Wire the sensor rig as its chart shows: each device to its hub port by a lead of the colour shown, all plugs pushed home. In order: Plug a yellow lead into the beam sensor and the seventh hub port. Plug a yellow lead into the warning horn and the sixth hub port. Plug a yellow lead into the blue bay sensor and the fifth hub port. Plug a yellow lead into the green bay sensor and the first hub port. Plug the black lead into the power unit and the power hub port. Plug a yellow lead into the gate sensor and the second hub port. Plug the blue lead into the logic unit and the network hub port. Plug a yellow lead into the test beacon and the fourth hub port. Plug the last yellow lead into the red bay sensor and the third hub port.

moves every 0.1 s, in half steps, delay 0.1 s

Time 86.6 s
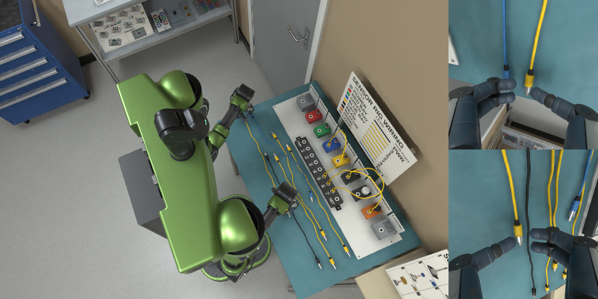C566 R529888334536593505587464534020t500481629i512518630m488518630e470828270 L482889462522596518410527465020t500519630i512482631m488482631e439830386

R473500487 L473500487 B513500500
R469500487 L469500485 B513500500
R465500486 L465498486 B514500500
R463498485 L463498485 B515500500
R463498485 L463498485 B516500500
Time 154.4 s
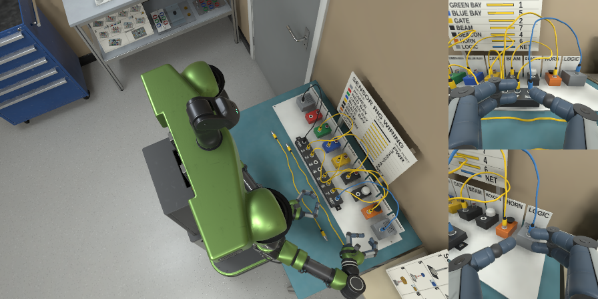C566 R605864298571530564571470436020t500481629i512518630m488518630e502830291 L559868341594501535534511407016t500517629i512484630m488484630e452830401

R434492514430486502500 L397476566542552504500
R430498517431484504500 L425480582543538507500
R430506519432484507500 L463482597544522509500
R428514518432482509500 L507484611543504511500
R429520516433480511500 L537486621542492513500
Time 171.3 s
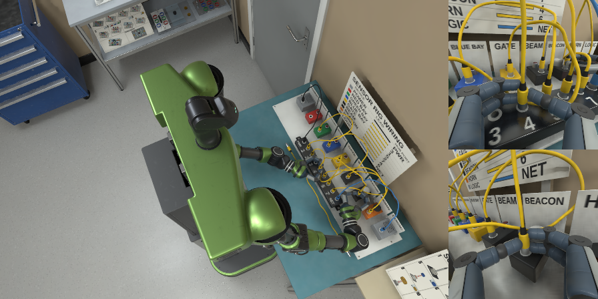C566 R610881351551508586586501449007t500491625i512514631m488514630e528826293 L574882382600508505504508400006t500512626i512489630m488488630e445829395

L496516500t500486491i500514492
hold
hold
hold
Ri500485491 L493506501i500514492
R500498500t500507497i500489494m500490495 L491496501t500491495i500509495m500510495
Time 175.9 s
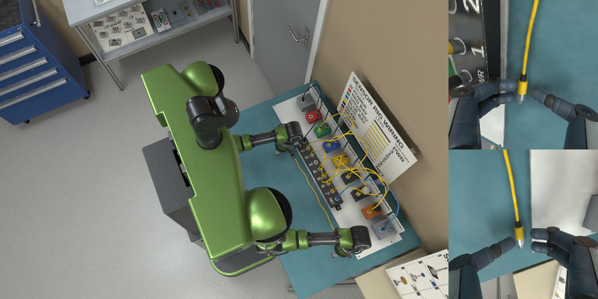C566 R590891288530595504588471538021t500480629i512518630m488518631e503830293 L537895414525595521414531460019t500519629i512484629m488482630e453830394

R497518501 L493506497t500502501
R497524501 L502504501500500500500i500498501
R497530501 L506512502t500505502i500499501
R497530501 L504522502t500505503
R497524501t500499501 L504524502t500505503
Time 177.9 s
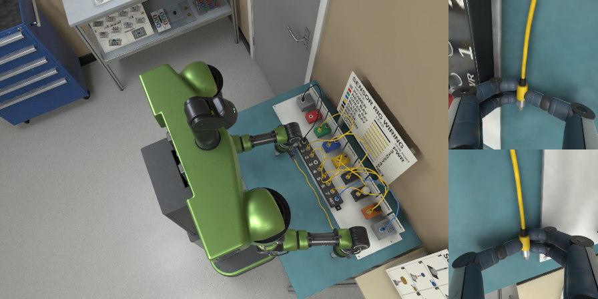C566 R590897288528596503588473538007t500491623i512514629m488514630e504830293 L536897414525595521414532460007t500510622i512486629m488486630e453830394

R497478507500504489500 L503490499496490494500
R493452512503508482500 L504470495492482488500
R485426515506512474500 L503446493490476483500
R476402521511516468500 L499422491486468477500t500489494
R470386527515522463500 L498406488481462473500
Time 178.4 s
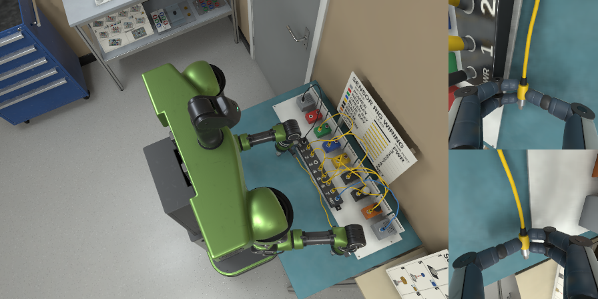C566 R589889290539592503587463533007t500490625i512514630m488514630e498830293 L537892413530594519421535450007t500511624i512486630m488486630e451830394

R467378538521526463500 L498400488477460471500
R465380548525528465500 L500398489475460472500
R462386560531530472500t500511493m500487493 L499400491474462474500
R460396570538532477500 L499404493473462476500
R462410582545532486500 L496410494472466480500
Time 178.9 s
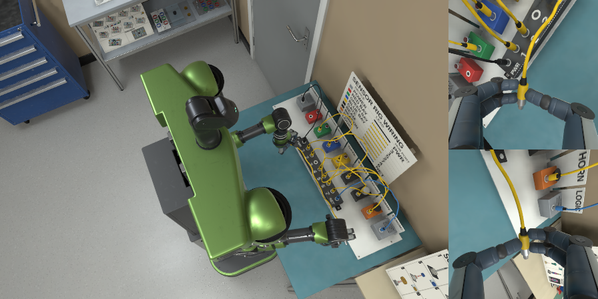C566 R583864300561579507579439508007t500490624i512514630m488514630e480828292 L538871411543589515447538424007t500511624i512486630m488486630e443829391

R463424591551530493500 L494420498473470482500
R460442594550528503500 L494432500476474486500
R455458594551528512500 L495444502479476487500
R450472592550526520500 L494454504480480490500
R449482594548526524500 L493460506482482491500t500489492m500512493
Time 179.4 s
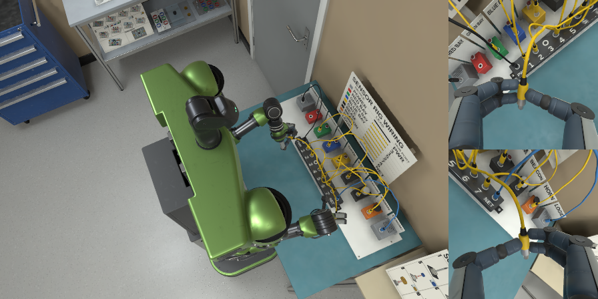C566 R574850319565574519575442469007t500490624i512514630m488514630e472826288 L537855410551586509469528409007t500511624i512486630m488486630e440828387

R450488596550524527500 L491468507483484493500
R454494598550524525500 L488474508483484493500
R457498599551524523500 L488480513483484493500
R461504601551526519500 L489484515483484493500
R465510602552528515500 L491490518484484491500
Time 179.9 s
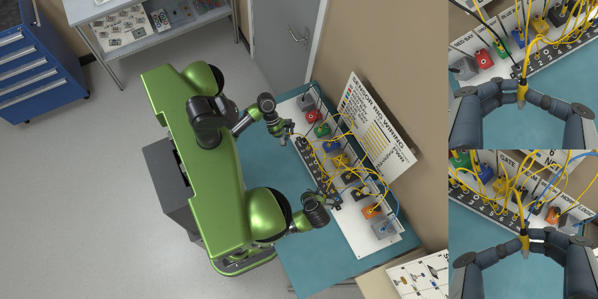C566 R564848340556575534574471440007t500490624i512514630m488514630e469825282 L535849412554584504481517403007t500510623i512486630m488486630e439828384

R467516601553528509500 L494494521484484487500
R469524602553528498500 L496496524485482485500
R473530599548528487500 L502498527484480481500
R476534592545526475500 L513502531485480479500
R481538583540522465500 L522504535488482478500
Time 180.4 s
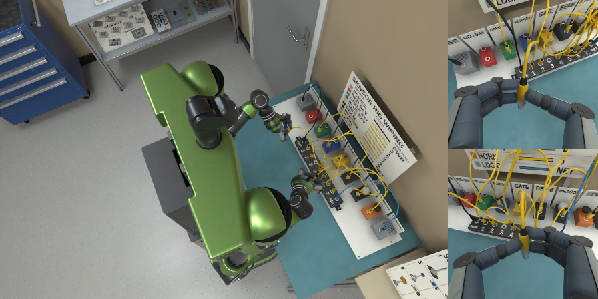C566 R558851362564561546560498420007t500490624i512514630m488514630e467821268 L535848417562578502495506400007t500510623i512486630m488486630e439827380

R484540576535520456500 L532508539491484475500
R488542573533520451500 L536510543492484473500
R490544572531522450500 L540514549494480467500
R493544571530522452500 L545518555494478463500
R495542565524524456500 L547526558498474458500
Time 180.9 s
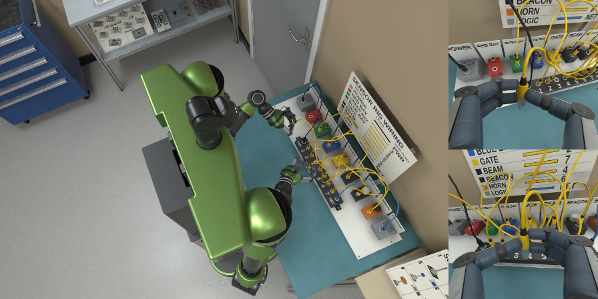C566 R557859378585526546547503412007t500490624i512514630m488514630e483823259 L543850426576565505508498400007t500510623i512486630m488486630e441827378

R497540559520526461500 L550532564504470454500
R507538546510526470500 L543540563508466454500
R516538535504522480500 L537548563514464454500
R528538522496518490500 L540560562519466458500
R533540515493514497500 L546568562522468462500
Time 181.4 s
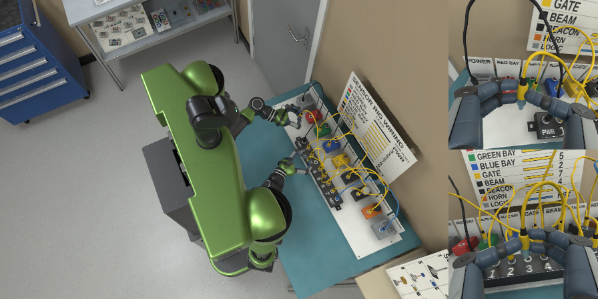C566 R558867388595500532532503405007t500490624i512514630m488514630e496829277 L553857440590536525529496404006t500510623i512486630m488486630e442827377

R537538511493512501500 L554572559522474468500
R536534508495508502500 L559570552519480475500
R529530508495504502500 L557562541516486483500
R526526506 L550552531512490487500
R518518503 L537540520508494490500
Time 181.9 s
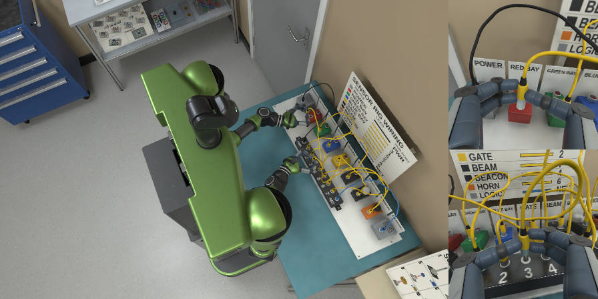C566 R565875391597501525525498403007t500490624i512514630m488514630e497830287 L565871452589513543543501410006t500510623i512486630m488486630e449830387

R513514501499502502500 L527528513
R507506499 L515516506503498497500
hold
hold
hold
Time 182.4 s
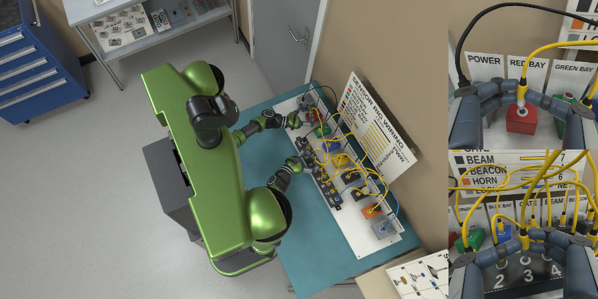C566 R568877391597502524524498403007t500490624i512514630m488514630e498830290 L569876454589508546546503411006t500510622i512486630m488486630e455830393

hold
Lt500490495i500514491m500512494
hold
hold
hold
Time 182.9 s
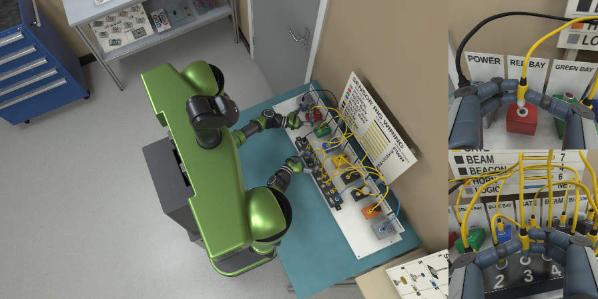C566 R568877391597502524524498403007t500490624i512514630m488514630e498830290 L569875454589509546546503411007t500510623i512486630m488486631e455830393

hold
L499498497
hold
hold
R502504501502500496500 L502502496499502497500
R505508504504500495500 L502508494498500495500
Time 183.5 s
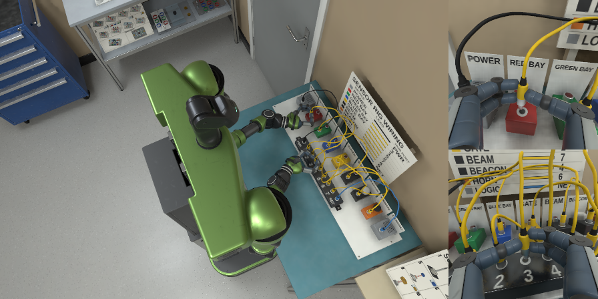C566 R568877391597502524524498403007t500490624i512514630m488514630e498830290 L569875454589509546546503411007t500510623i512486630m488486631e455830393

R505512504 L502510494
R502512501 L502512496
R500512500500498500500 L501512498
R501512498 L499512497
R501510498
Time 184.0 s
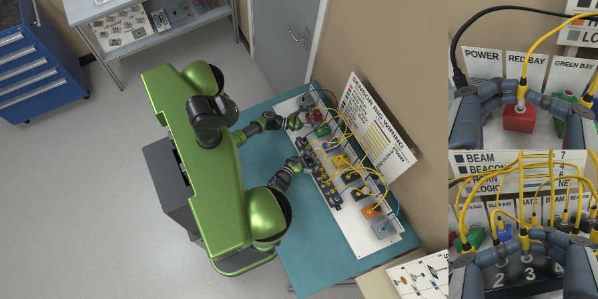C566 R569880392597500525525499403007t500490624i512514630m488514630e499830293 L570878454589507546546501411007t500510623i512486630m488486631e456830395

L498504499
hold
hold
hold
R501506498 L499504497
R501512498 L499510497
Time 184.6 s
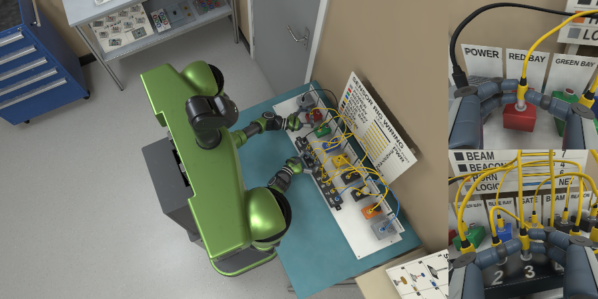C566 R569880392597500525525498403007t500490624i512514630m488514630e499830294 L570879454589507546546501411007t500510623i512486630m488486631e457830395

R501516498 L501514498
R501520498 L501518498
R500520500 L501518498
R501522498 L499520497
R501522498
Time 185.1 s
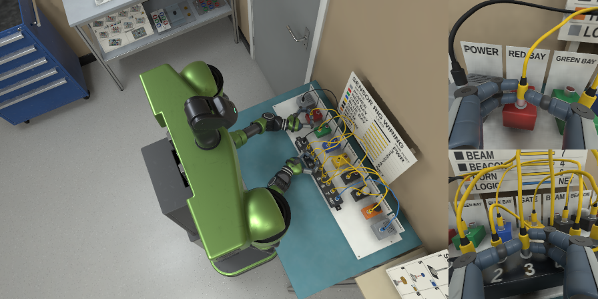C566 R568881392597499525525499403007t500490624i512514630m488514631e499830295 L570880454589506546546501411007t500510623i512486630m488486631e458830396

Rt500511494i500486492m500486492
hold
hold
hold
R502512501 L498502499
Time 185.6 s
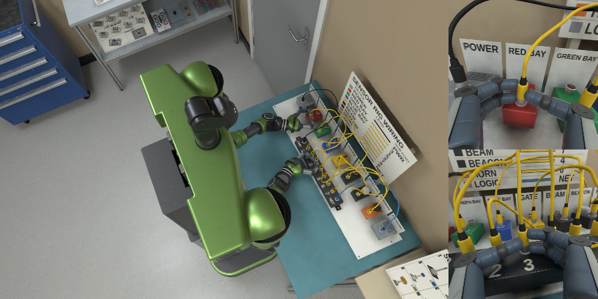C566 R568883392597500525525498403005t500491625i512513630m488513630e500830296 L570881454589507546546501411006t500510623i512486630m488486631e458830396

R502514501 L498498499
L501496498
R503514499 L501498498
hold
hold
hold
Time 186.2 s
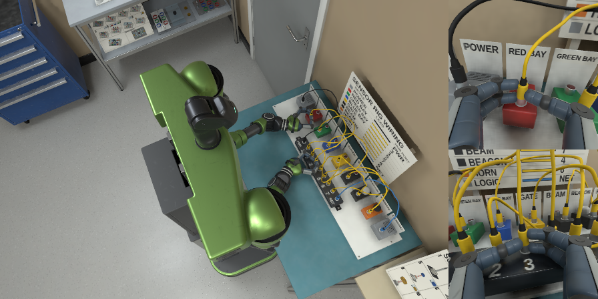C566 R568883392597500525525498403005t500491625i512513630m488513630e500830296 L570881454589507546546501411007t500510623i512486630m488486631e458830396

R503508499t500506497i500493497m500492497
R501506498t500501500i500499500m500499500
R503504499t500498500i500501500m500501500
Rt500498500i500502500m500502500
R503500499497500501500t500498500i500501499
R503494497494500504500
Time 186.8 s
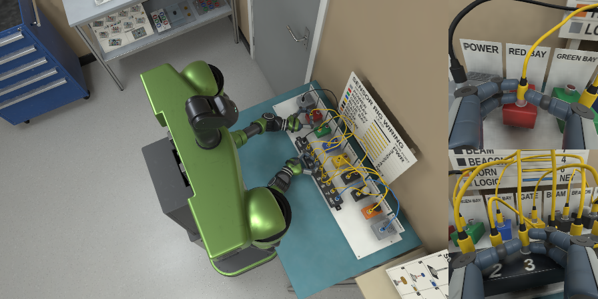C566 R568883392597500525525498403009t500490624i512515631m488515630e500830295 L570881454589507546546501411007t500510623i512486630m488486631e458830396

R503490497491500505500
R505484498490500504500m500501500
Rt500499501
Rm500502501
hold
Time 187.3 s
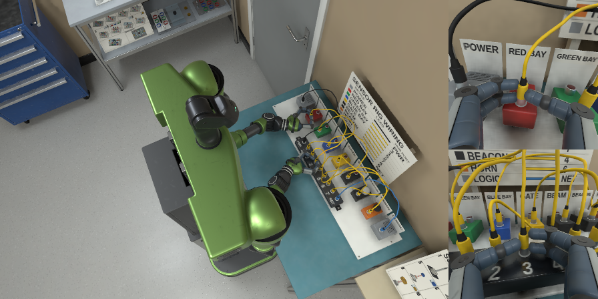C566 R569882392597505525525492403010t500488625i512516630m488514629e499830292 L570881454589507546546501411007t500510623i512486630m488486631e458830396

hold
Rt500494505i500496501m500498502
Rm500497502
Rt500495504i500500501m500496501
Rt500500501i500498499m500499499
Rt500508495i500493495m500494496
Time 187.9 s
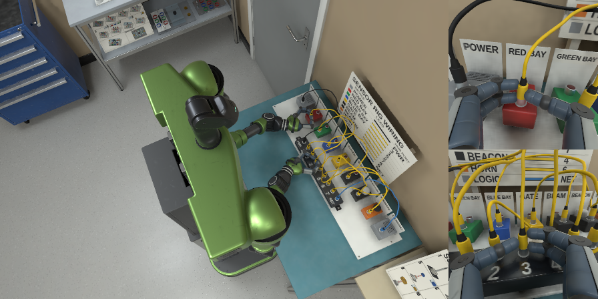C566 R569882391597505525525492404011t500485628i512514631m488512631e498830291 L570881454589507546546501411007t500510623i512486630m488486631e458830396

Rt500515490i500487492m500490493
Rt500515489i500486492m500488493
Rt500514491m500487493
Rt500512493
hold
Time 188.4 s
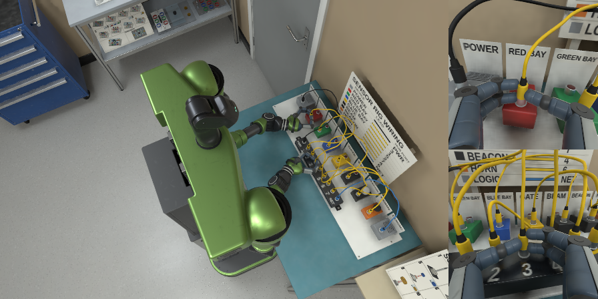C566 R569882391597505524525492403005t500490625i512512630m488512629e498830292 L570881454589507546546501411007t500510623i512486630m488486631e458830396

hold
R502502501 Lt500490495m500513492
R502506501
R502510501
R502512501
R503512499
hold
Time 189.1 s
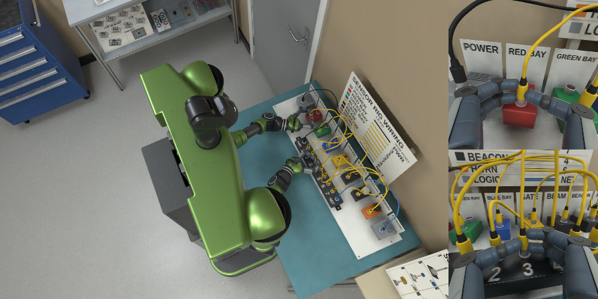C566 R569882392597504524524492403005t500490625i512512630m488512630e499830293 L570881454589507546546501411007t500510623i512486630m488486631e458830396

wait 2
R503506499t500506497i500493497m500493497 Lt500495498i500508496m500507497
R501500498t500500501i500499500m500499500 L499498497t500499500i500501500m500501500
R493496495t500498500i500501500m500501500 L491496494t500501500i500499500m500499500
R483494493t500498500i500502500m500502500 L482492491t500503500i500498499m500498499
R467488491 L468488483i500498499m500498499
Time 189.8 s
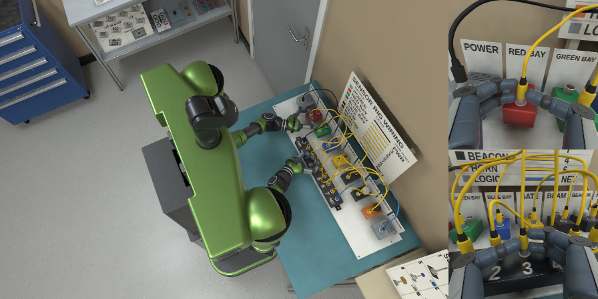C566 R568882391597505525525492403008t500488625i512514631m488513630e498830292 L569881453589507546546501411010t500511624i512484632m488484632e458830396

R451480487 L454482475500502500500
R438468483501500498500t500498502i500502500m500502500 L443468470t500502501i500498500m500498500
R428458479t500497503 L436456472501500498500t500504504
R419448476503496499500t500496503 L430444491503494499500t500505504
R411438470503490499500t500497502 L430436519503488497500t500504504
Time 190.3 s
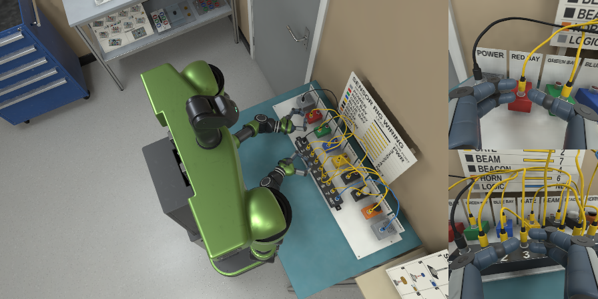C566 R557876389597505525525492403013t500486627i512516631m488516630e498830285 L559875448589507545545501411017t500515626i512482631m488482631e449830387

R397434462504480500500 L433434559506478496500t500503502
R389434455504472500500t500499501 L437438586507472494500m500500499
R392442454504468502500t500499501 L441446597507472492500
R405450457503468499500 L445458588507474494500
R426462465503472499500 L454470570506478496500
